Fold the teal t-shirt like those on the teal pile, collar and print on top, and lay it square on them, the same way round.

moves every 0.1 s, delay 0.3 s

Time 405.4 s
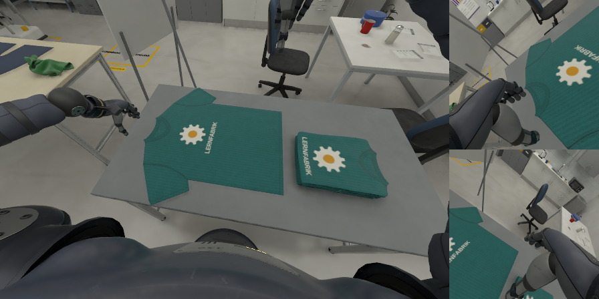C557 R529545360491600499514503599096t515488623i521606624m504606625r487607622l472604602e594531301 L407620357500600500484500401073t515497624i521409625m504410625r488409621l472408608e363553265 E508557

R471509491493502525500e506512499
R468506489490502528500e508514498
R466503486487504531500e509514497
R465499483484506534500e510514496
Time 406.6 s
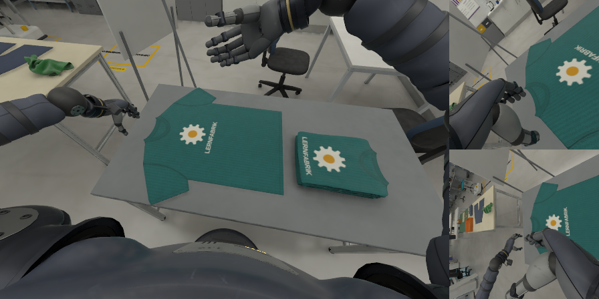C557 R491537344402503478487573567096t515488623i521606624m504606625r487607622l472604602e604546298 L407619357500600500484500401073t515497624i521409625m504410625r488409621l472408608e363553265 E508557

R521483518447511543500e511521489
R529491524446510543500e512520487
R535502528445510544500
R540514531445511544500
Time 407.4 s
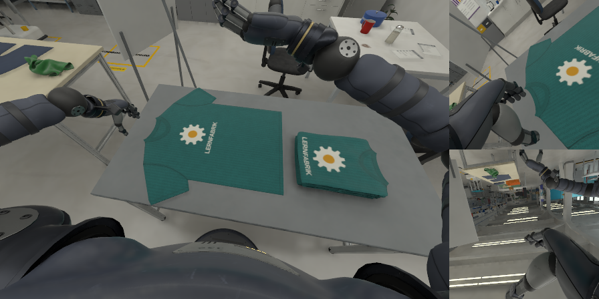C557 R511526363470445578405526481096t515488623i521606624m504606625r487607622l472604602e613562288 L407620357500600500484500401073t515497624i521409625m504410625r488409621l472408608e363553266 E508557

R539565507452517539500e508512485
R536568498455519536500e508511485
R533569489458521533500e507510486
R530567481461522530500e507509486
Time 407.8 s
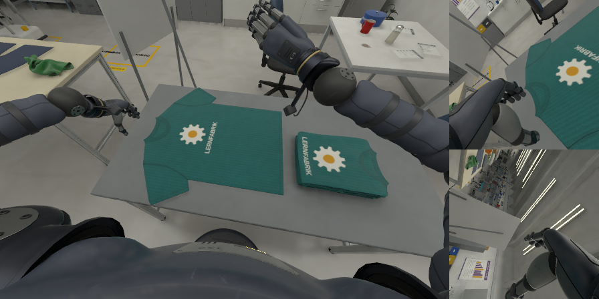C557 R530551372504510599410458508096t515488623i521606624m504606625r487607622l472604602e617569282 L407620357500600500484500401073t515497624i521409625m504410625r488409621l472408608e363553265 E508557

R527563475464523527500e506507487
R524559470466523523500e505506488
R521553467469523519500e505506489
R518546465473522515500e504505490
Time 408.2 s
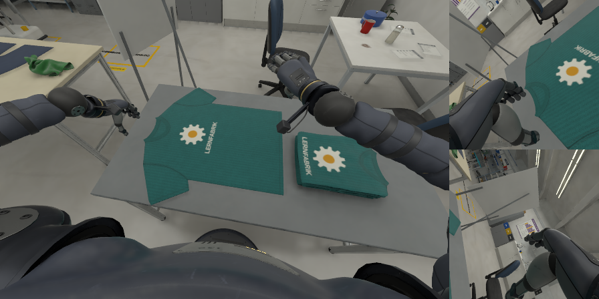C557 R544583365512569572446444563096t515488623i521606624m504606625r487607622l472604602e621573275 L407620357500600500484500401073t515497624i521409625m504410625r488409621l472408608e363553265 E508557

R516540465476520512500e503504491
R514533467479518509500e503503492
R512527470482516507500e502502494
R509521473485514505500e502502495
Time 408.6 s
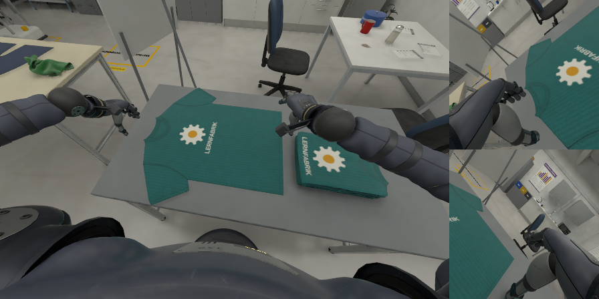C557 R553606349506594532486469594096t515488623i521606624m504606625r487607622l472604602e623576270 L407620357500600500484500401073t515497624i521409625m504410625r488409621l472408608e363553265 E508557

R507516478488511503500e501502497
R506511483491508502500e501501497
R504508489494505501500e501501498
R502503495
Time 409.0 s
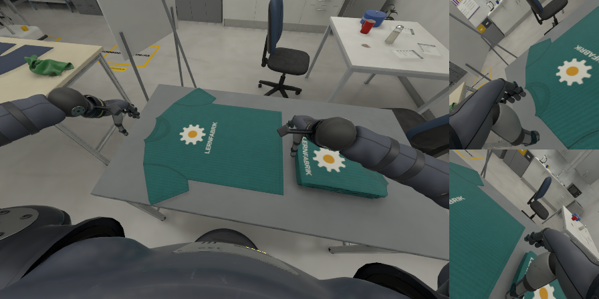C557 R557617336501600507510493599096t515488623i521606624m504606625r487607622l472604602e624577266 L407620357500600500484500401073t515497624i521409625m504410625r488409621l472408608e363553266 E508557

R500501498499501500500
hold
hold
hold
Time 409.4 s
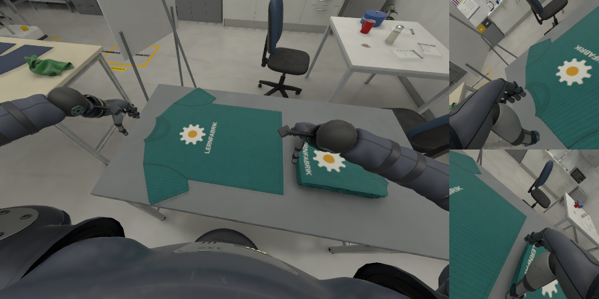C557 R559619331500600500517500599096t515488623i521606624m504606625r487607622l472604602e625578265 L407619357500600500484500401073t515497624i521409625m504410625r488409621l472408608e363553265 E508557

R500504501t500503501i500499500m500499500r500499500l500499500 L500504500
R500509500t500508502i500496501m500498500r500496500l500498501 L500509500t500498500r500501500l500501500
R500515500t500504501i500498501l500498501 L500515500t500499500i500501500m500501500
R500519500t500512502i500493502m500494500r500495500l500497502 L500519500t500499500m499500500r500502500l500501500
R500523500t500501500i500496501m500497500r500497500l500500501 L500523500t500494500i500503500m500502500
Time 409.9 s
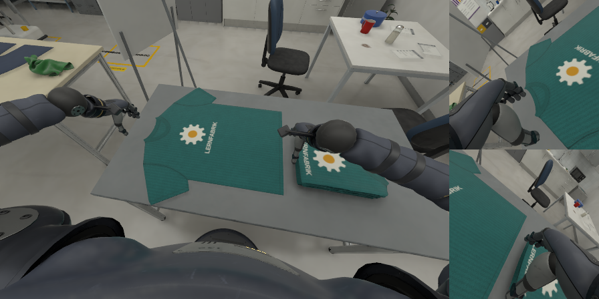C557 R559621332500600500517500599096t515489624i521604625m504606625r487606622l472603603e624578265 L407621357500600500484500401072t515497624i521409625m504410625r488409621l472408608e363553266 E508557

R500525500t500502499i500495500m500495500r500495500l500496502 L501526500500501500500t500498500m500503500r500503500l499498499
R500527500t500499499m500495500r500496500 L500527500t500494500i500503500m500502500
R500527500501500500500t500504501m500498500r500496500l500496502 L500526499t500499500i500501500r500502500l499498499
R500526500t500517501i500493501m500495500r500496500l500498501e497507497 L500526500t500501500i500501500m500501500l499496499
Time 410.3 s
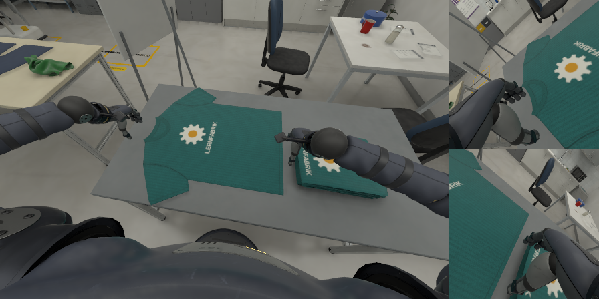C557 R559629331500600500517501599087t515498625i521598626m504601625r488600622l472601604e623582263 L407629357500600500483500401067t515493624i521412625m504411625r488411621l473413610e364557268 E508557

R500526500t500503500i500496500m500495500r500495500l500496501 L500526500t499500500m501500500r500502500l499498499
R500526500m500495500r500495500l500497501 L500526500i500502500m500502500
R500526500t500497499i500499499m500495500r500495500l500497501 L500527499i500503500m500503500r500502500l500502500
R500526500i500497499m500495500r500495500l500497501 L500526500t501494500m500502500l500501500e504510507
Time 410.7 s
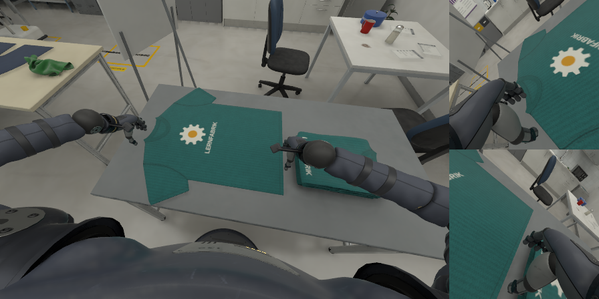C557 R559641332500600500517500599072t515507626i521593626m504596625r488595622l472595607e622586262 L407641357500600500483500401064t515492624i521413625m504413625r488413621l473412610e365562270 E508557

R501526500i500496500m500495500r500495500l500495501 L500525500t500498500i500502500m500503500r500502500l500502500
R500524499t500503500i500494500m500495500r500496500 L500522501t500495500i500503500m500501500l500501500
R500519500i500494500m500495500r500496500l500497500 L500521499t500501500i500501500
R500515500t500503500 L500516500m500501500
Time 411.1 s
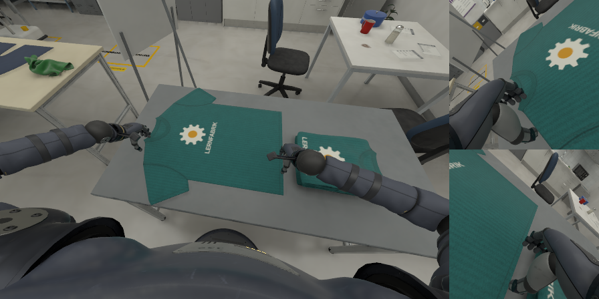C557 R559652332500600500517500599070t515505625i521589625m504589625r488588622l472590609e620591261 L407652357500600500483500401058t515489624i521416625m504415625r488415621l472413609e367566273 E508557

R501510500500500499500t500503500 L500511500
R500505500t500503500 L500505500
Rt500504500i500497500m500498500
Rt500511499i500493500m500496499
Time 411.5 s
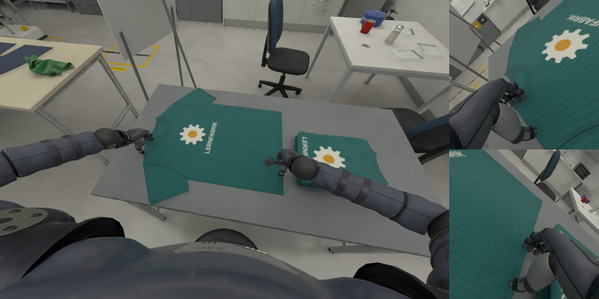C557 R559659332500600500517500599062t515507625i521583625m504584625r488584622l472586609e619593260 L407659357500600500483500401056t515488624i521418625m504416625r488416621l472414609e368570274 E508557

Rt500501500i500499500m500499500
R500501499i500503500m500501500 L500500500
R500504499 L500504500
R500508500 L500507500
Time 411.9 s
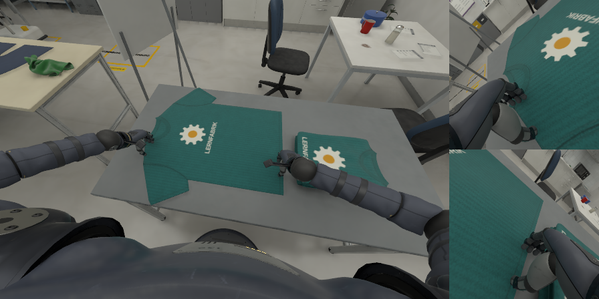C557 R559661332501600500517500599053t515513625i521580625m504582625r488583622l472585609e618594260 L407661357500600500483500401057t515489624i521417625m504417625r488416621l472414609e368570274 E508557

R500510500m500501500 L500509500
R500510500 L500510500
R500510500 L500510499
R500510499 L500507499
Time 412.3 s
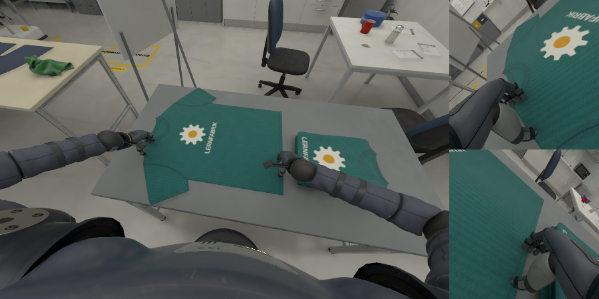C557 R559663332501600500517500599056t515511625i521583625m504582625r488583622l472585609e618595260 L407663357500600500483500401057t515489624i521417625m504417625r488416621l472414609e369572275 E508557

R500508499 L500503500
R500507499 L500502500
R500506499 L500503501
R501505499 L501503501
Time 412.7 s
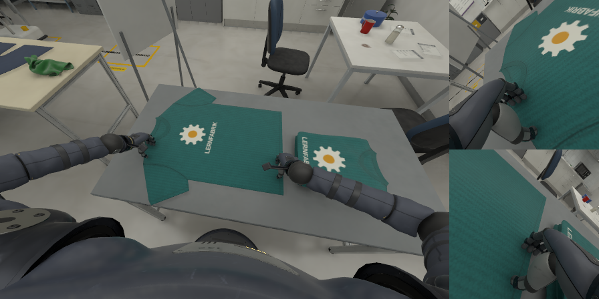C557 R559666332501600501516499599057t515511625i521583625m504583625r488583622l472585609e617596260 L407666357500600500483500401057t515489624i521417625m504417625r488416621l472414609e370574275 E508557

R501504499m500500501
L500503500
Rt500499500
R500504499
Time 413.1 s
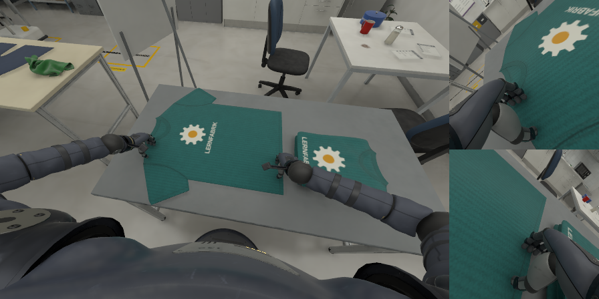C557 R559667332500600500517500599057t515511625i521583625m504583625r488583622l472585609e617596260 L407666358500600501483501401057t515489624i521418625m504417625r488416621l472414609e370574276 E508557

R500503499500500500500 Li500499500
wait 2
Rr500497500l500497500 Lr500503500l500503500
Rt501508499i500495500m500498499r500494500l500494500 Lt501492500i500504500m500502500r500507500l500507500
R501504499t501516498i500491500m500495499 Lt501485499i500508500m500504500
Rt502522497i500489499m500493499r500496500l500497500 Lt501480497i500510499m500505499
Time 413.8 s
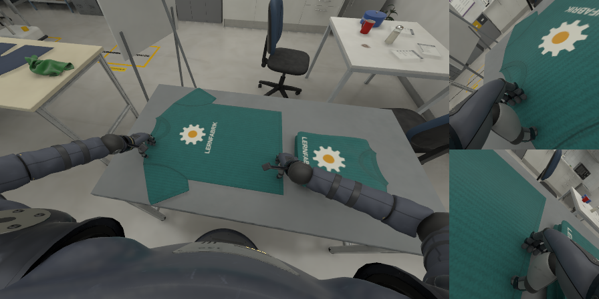C557 R559666332500600501516499599057t515511624i521583625m504583626r488583622l472585609e617596260 L407666358500600501483501401057t515490624i521418625m504418625r488417621l472415609e370574275 E508557

Ri500490499m500493500r500495500l500496500 Lt501483497i500511499m500507499r499504500l500504500
Rt500508499i500493499m500494500r500493500l500493500 Lt500492499m500506500r499506500l500506500
Rt499500500m500496500r500494500l500493500 Lt500500501i500504500r500506500
R500503499t499495501i500499500m500499500r500498500l500498500 Lt499505501i500500501m500501500r500502500l500502500
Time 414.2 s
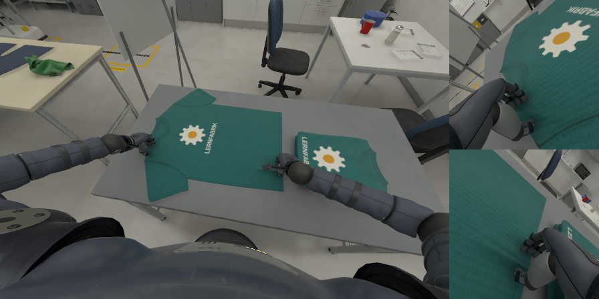C557 R559667332500600501516499599032t516528622i521574625m504577624r488577622l472579609e617596260 L407666358500600501483501401035t516473623i521425625m504422624r488423621l472421609e370574275 E508557

Rt499490502i500504501m500502501r500503500l500503500 Lt499509502i500496501m500498501r500497500l500497500
Rt499487502i500506501m500504501r500506500l500506500 Lt499512502i500495501m500497501r500495500l500495500
Rt499487502i500506501 L500503499i500494500m500497501r500496500
Rt499489502i500505501m500503501 Lt500508500i500495500
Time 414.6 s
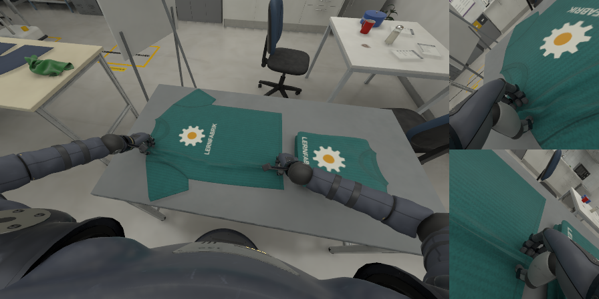C557 R559667332501600501516499599028t516529622i521571624m504573624r488572622l472574609e617597260 L407666358500600501483501401031t515473623i521429625m504426624r487428622l472426609e370574275 E508557

Rt500491501m500502501 Lt500506500i500496500m500498500r500499500
Rt500492501i500503500m500502501 Li500497500
Rt500498501i501500500r500497500l500497500 Lt500501500i500498500r500503500l500502500
Rt501507500i500496500m500499500r500494500l500494500 Lt501491499i500504500m500502500r500505500l500505500
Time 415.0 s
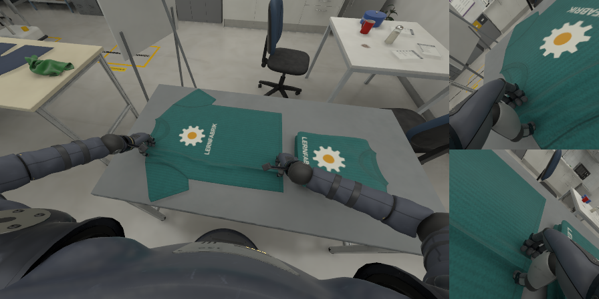C557 R559666332500600501516499599043t515519624i521577626m504576625r488577622l472578609e617596260 L407666358500600501483501401044t515483624i521424625m504424625r487424622l472422609e370574275 E508557

R501503499t501515498i500492499m500497499 Lt502481497i500510499m500505499r500505500
Rt502523495i499489498m500494499 Lt502472493i500515497m500508498
Rt502521495i500489498m500493499r500497500l500498500 Lt502475493i500514497m500508499r500503500l500503500
Rt501511498r500496500l500496500 L500503499t501488497m500506500r500505500l500505500
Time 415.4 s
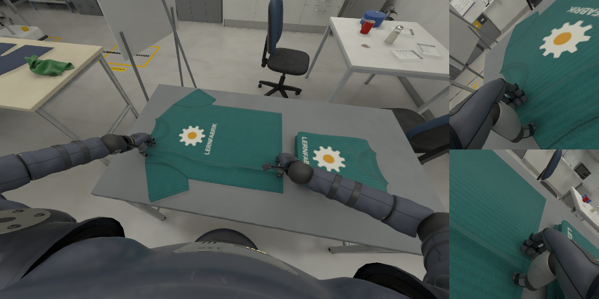C557 R559666332500600500516500599037t515522624i521573625m504575625r488572622l472573609e617596260 L407666358500600501483501401034t516475623i521427625m504426625r487428622l472426609e370574276 E508557

R500502499t500500501i500497500m500497500r500495500l500495500 Lt500502502i500503501r500506500l500506500
R500503499t499495502m500498501r500495500l500495500 Lt499507503i500501501m500502501r500506500l500506500
Rt499494502i500500501r500496500l500496500 L500503499t499508503i500500501r500505500l500505500
Rt499495502r500497500 Lt499507503l501504500
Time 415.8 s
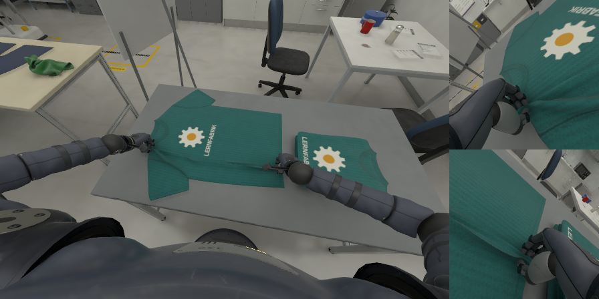C557 R559667332500600501516499599012t517540621i521564624m504568624r488567622l472569609e617596259 L407667357500600501483501401006t517457619i521437623m504434623r487433622l472431609e370574275 E508557

Rt499496502i500501501l501498500 L500504499t499505502i500499501m500500501r500502500
Rt499495501i500502500r500501500l501501500 Lt499505501i500497501m500499501r500499500l500499500
Rt499492501i500504501m500502501r500505500l500505500 Lt500508501i500494501m500497501r500494500l500494500
Rt499490501i500505501m500503501r500507500l500507500 Lt500510501i500493501m500495501r500492500l500492500
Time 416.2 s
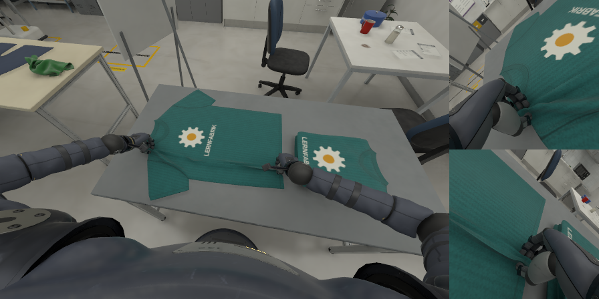C557 R559667332501600501516499599015t516535623i521564625m504567624r488563622l472565609e617597260 L407667358500600501483501401013t516465623i521438624m504435624r487438622l472436609e370574275 E508557

R500503500t500490502i500505501 Lt500508501i500493501
Rt500491501 Lt500507501i500493501m500496501r500497500l500497500
Rt500492501i500504500m500502501 L500503500t500505501m499496501
Lt500505501i500495501l500499500
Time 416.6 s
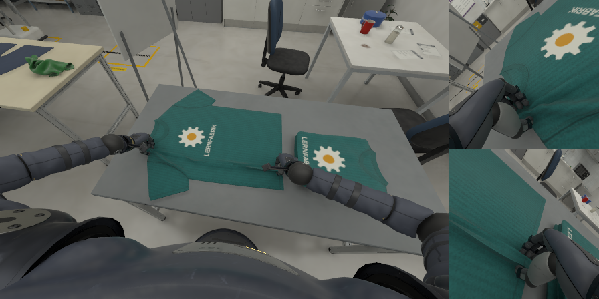C557 R559667332500600501516499599023t515529624i521567625m504568625r488569622l472571609e617597260 L407667358500600501483501401024t515472624i521434624m504433625r487432622l473430609e370574276 E508557

R500503500t500498500i501500500m500501500r500496500l500497500 Lt500500501i500500501m500500501r500502500l500501500
Rt501507499i500495500m500499500r500494500l500494500 Lt501491499i500503500m500502500r500505500l500505500
Rt501516496i500491498m500496499 Lt502480495i500508498m500505499
Rt502524493i499487497m500494498 Lt502475492i500512497m500507498r500504500l500505500
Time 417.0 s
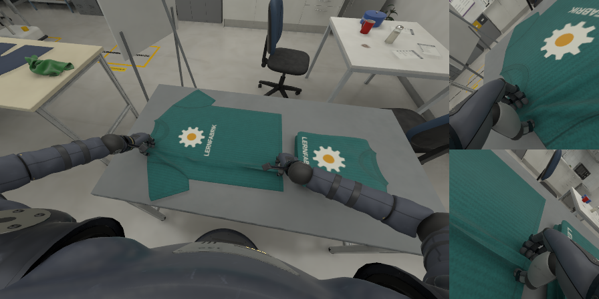C557 R559666332500600501517499599031t515524624i521571625m504569625r488569622l473571609e617596260 L407666358500600501483501401031t515477625i521431625m504430625r487431622l473428609e370574275 E508557

Rt502523492i499488496m500493498r500498500l500498500 Lm500506499r500503500
Ri500491498m500495499r500498500l500498500 Lt500492498r500503500l500503500
R501502499t501507498i500493498r500497500l500497500 Lt500498500m500502500r500503500l500503500
Rt500502500i500495499m500499500r500497500l500497500 L499503499t499501501i500503500r500503500
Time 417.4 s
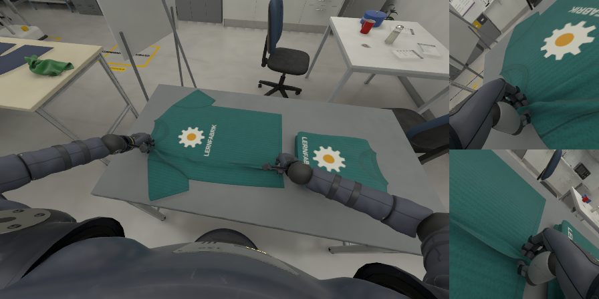C557 R559667332500600501516499599005t516542620i521561623m504564623r488564622l472566609e617597259 L407667358500600501483501401004t517457620i521439623m504436624r487436622l472434609e370574275 E508557

R500503500t500499501i500497500m500499501r500497500l500497500 L500504499t499504501i500502500m500501500r500503500l500503500
Rt499496502i500498500m500500501 Lt499505502i500500501m500500501
Rt499496502i500499500r500498500l500498500 Lt499504502m500500501
R500504499t499496502 Lt500501501
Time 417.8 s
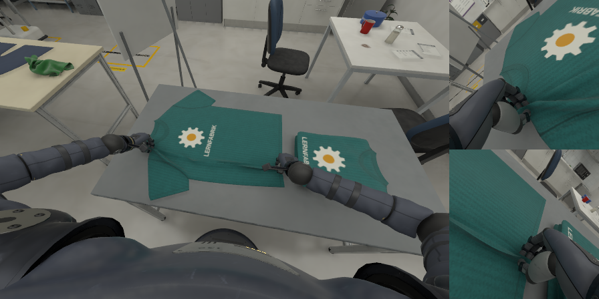C557 R559667332500600501516499599004t516543620i521561624m504562623r488561622l472562609e617597259 L407667358500600501483501401005t516458621i521439624m504438624r487439622l472437609e370574275 E508557

Rt500499501m500500501r500498500 Lt500498500i500501500m500502500r500501500l500501500
Rt501505498i500496499m500498500l500499500 Lt501491497i500505499m500504499r500502500
Rt501513495i500492498m500496499 L499504499t501486495i500508498m500505499l500501500
Rt503521490i499487496m500494498 Lt502478490i500512496m500507498l500501500
R500503499t503522490i499487495m500494498l500499500 Lt502478490i499513496m501507498r500501500l500502500
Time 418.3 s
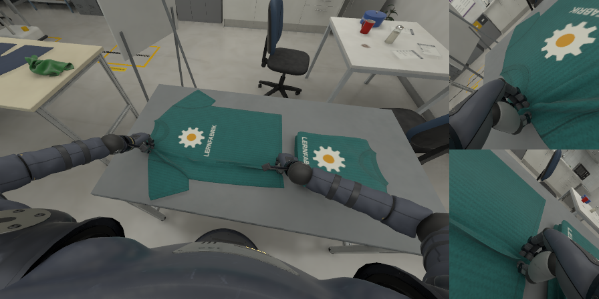C557 R559667332501600501516499599005t516540622i521560624m504561624r488558622l472560609e616597260 L407667358500600501483501401005t516460622i521441624m504439624r487442622l472440609e370574275 E508557

Rt503522489i499486495m500494498r500499500 Lt503478489i499513495r500501500
Rt503522489m500494498r500498500l500498500 Lt503477488i499514494m500508497r500502500l500502500
R501504499t503523489i500485495m500493498 Li500515494m500508497r500502500
hold
Ri500484494r500499500l500499500 Lt503476488
Rt503524488m501492497r500498500l500499500 Lr500501500l500501500
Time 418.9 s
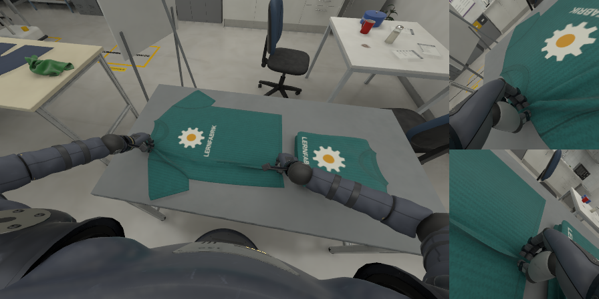C557 R559667332500600501516499599002t516542622i521559625m504558624r488556622l472557609e617597260 L407667358501600501483501401001t516458622i521442624m504441624r487445622l472443609e370574276 E508557

R500504499 Lm500509497
Rl501499500
R500503499i498484494
hold
Ri499483494
Rt503525488
hold
Rm500492497r500499500l500499500
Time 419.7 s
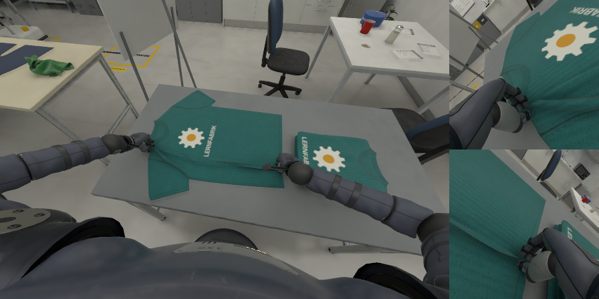C557 R559667332500600501516499599002t516541622i521558625m504558624r488554622l473556609e617597260 L407667358500600501483501401001t517458622i521442624m504441625r487446622l472444609e370574275 E508557

Rt503526487i498483493 L500503499
R500500500 L500500499
R500496500m501492497r500499499l500499500 L500496499i499516494r500501500
R501490501499500500500i499482493 L500490500499500501500
R501483501499500500500r500499500 L500483501499500501500t502475488l500501500
R501479501 L500479501
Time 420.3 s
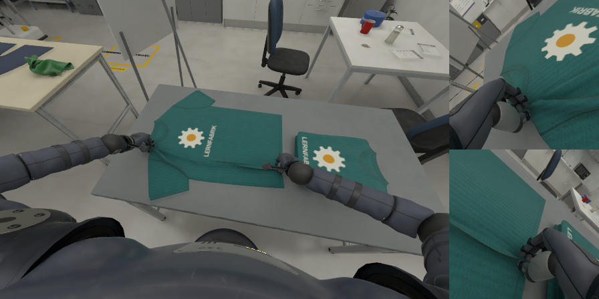C557 R559666331500600501516499599002t516541622i521558625m504557624r488553622l473555609e617596259 L407666357500600500483500401001t517458622i522442624m504441625r487446622l472444609e370574275 E508557

R500479502t503527487m500492497 L500478501499499500500i498516494m501509496r500501500
R500479503499500500500 L500478502
R500478503 L499478503m501510496
R501478503m500491496r500499500l500499500 L500478503t502474487i498517493l500501500
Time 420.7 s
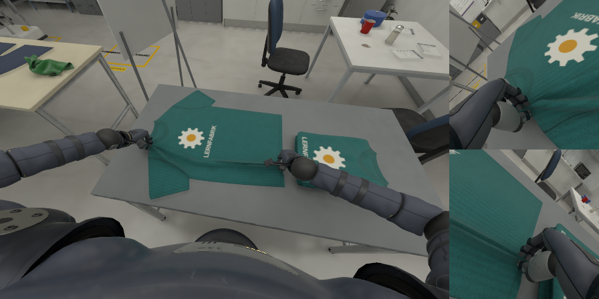C557 R559659332500600500516500599002t516541623i522558625m504557625r488553622l473554609e618594260 L407659357499600499483499401001t517458622i522442625m504441625r487446622l472445609e368571274 E508557

R501478503i498481492 L500478503
R501479504e505489505 L501479503
R501478505t503528486m501491496 L501478504r500501500
R501479505 L500478505
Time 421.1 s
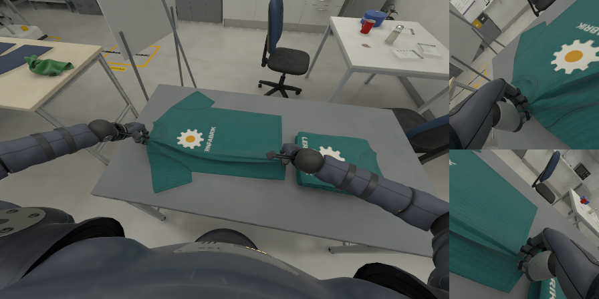C557 R559650333500600499516501599001t516541623i522558626m504557625r488552622l473554609e620591261 L407650358499600499484499401001t516458623i520442625m505442625r487447622l472445609e367566273 E508557

R501479505 L500478506
R501478505r500499500 L501479505
R502478506 L501479506
R502478507 L500479507
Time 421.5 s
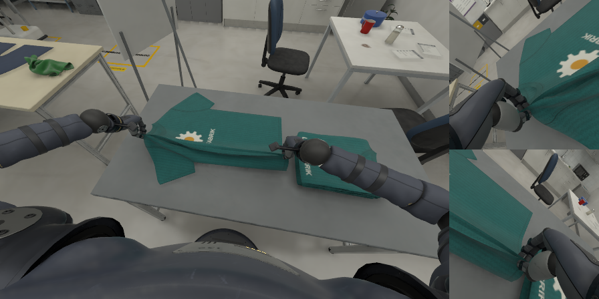C557 R559640336500600499516501599001t516541623i520558626m504557625r488552622l473553609e621586264 L407639361499600499484499401001t516458623i520442625m505442625r487448622l472446609e366562272 E508557

R501479507 L500478507
R501479507 L501479507
R502479507 L501479508
R502479508 L501479509
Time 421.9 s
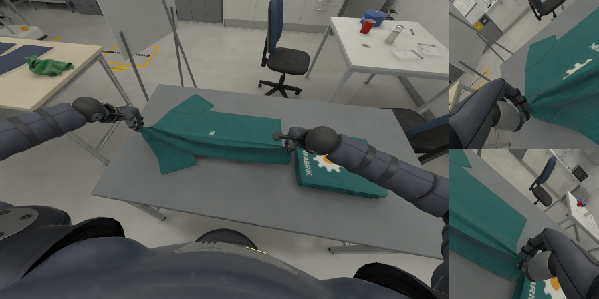C557 R560632338500600499517501599001t516541623i520558626m504557625r488551622l473553609e621584266 L408632363499600499484499401001t516458623i520442625m505442625r487448622l472446609e366561272 E508557

R502479509e500490508 L501479509
R501481508e501491507 L501481508
R501484507e501492506 L501484507
R501488505 L501488506
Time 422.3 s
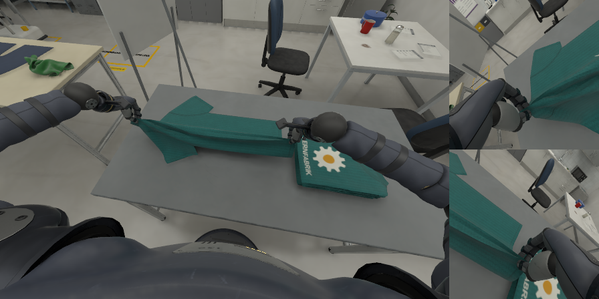C557 R561623341500600499516501599001t516541623i520558626m504557625r488551622l473553609e621581268 L408622367499600499484499401001t516458623i520442625m505442625r487448622l472446609e366560274 E508557

R501491504 L501491505
R501496502 L500496502
hold
hold
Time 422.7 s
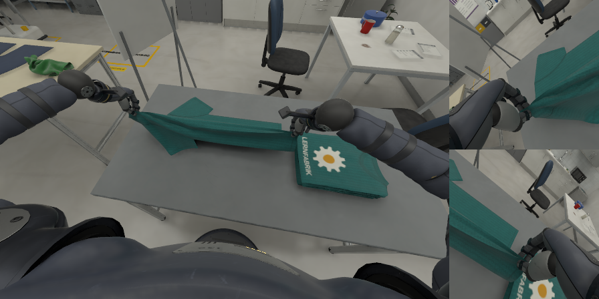C557 R561616344500600499516501599001t516541623i520558626m504557625r488551622l473553609e621577271 L409616370499600499484499401001t516458623i520442625m505442625r487448622l472446609e367560276 E508557

hold
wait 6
R500495500 L500495500
R501490500501500500500 L500490500501500500500
R501485499 L499485500
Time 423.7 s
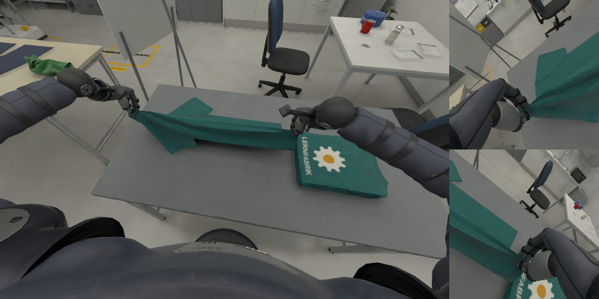C557 R561616344500600499516501599001t516541623i520558626m504557625r488551622l473553609e621577272 L409616370499600499484498401001t516458623i520442625m505442625r487448622l472446609e367560276 E508557

R501482499501501500500 L499481499501500500500
R501478499 L500477500
R500476500501500500500 L500476500501500499500
R501475500501500500500 L500476500502500499500
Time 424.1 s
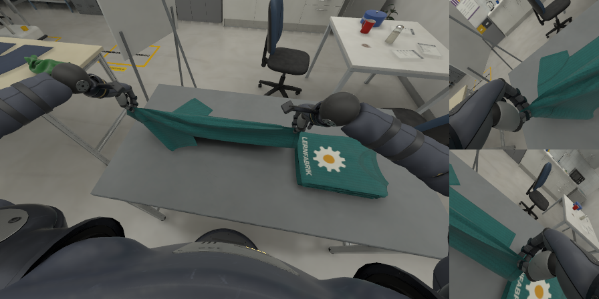C557 R561610344500600500517500599001t516541623i520558626m504557625r488551622l473553609e622575272 L408610370499600500484500401001t516458623i520442625m505442625r487448622l472446609e366559275 E508557

R500475499501500500500 L499475500
R501475499501500500500 L499475500501501500500
R501476499501500500500 L499475500501501500500
R501476500502500500500 L499475499502500500500
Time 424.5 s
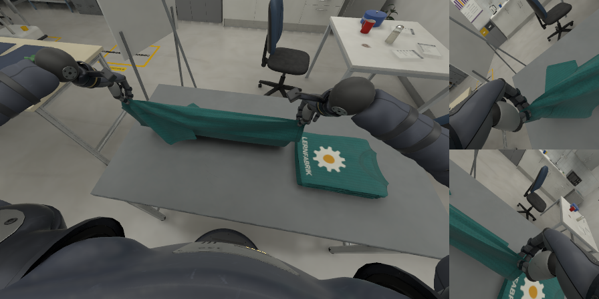C557 R561601344500600502517498599001t516541623i520558626m504557625r488551622l473553609e622573273 L408601370500600502484502401001t516458623i520442625m505442625r487448622l472446609e366557274 E508557

R500475500 L500475499
R500475499501500500500e500487505 L500475499501500499500
R501475499501500500500 L500475500501500499500
R501476499501500500500 L499475500501500500500
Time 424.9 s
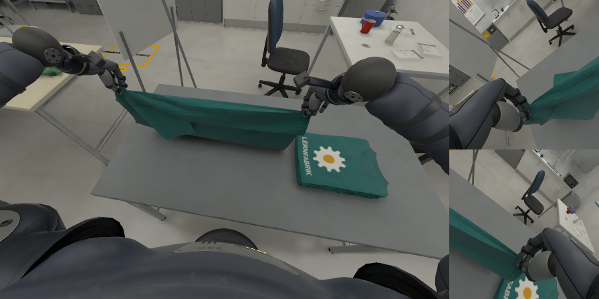C557 R562591344500600504517496598001t516541623i520559626m504557625r488551622l473553609e622569275 L408590370500600504483504402001t516458623i520442625m505442625r487448622l472446609e366556274 E508557

R500476499501500499500 L499476500501500500500
R500475499501500499500 L500476499502500500500
R500475499502500500500 L500475498
R500475498 L499475497501500500500
